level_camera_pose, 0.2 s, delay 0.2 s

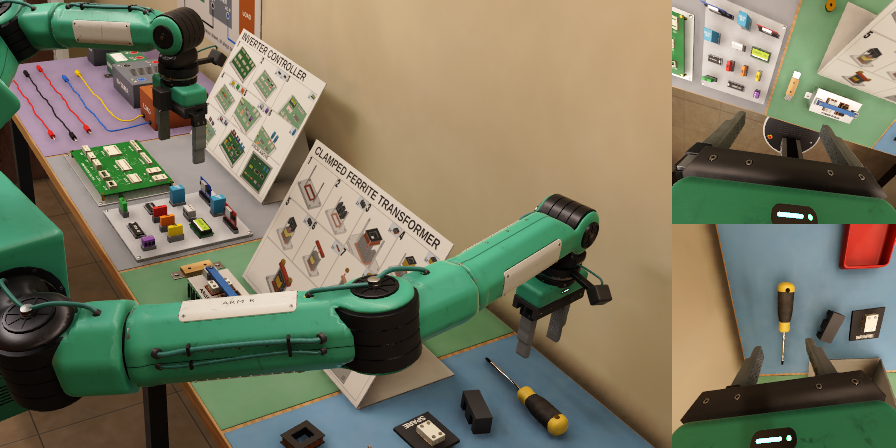R 360 800 1091, -1 100 1, -78 0 -62, 62. L -242 662 1445, 0 100 0, 63 0 -78, 110. Camera 922, 3 49 87, 100 -6 0
R590700523499600501422500438062 L439665611500600500563500422110

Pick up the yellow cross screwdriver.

R590707523499600501410500457062
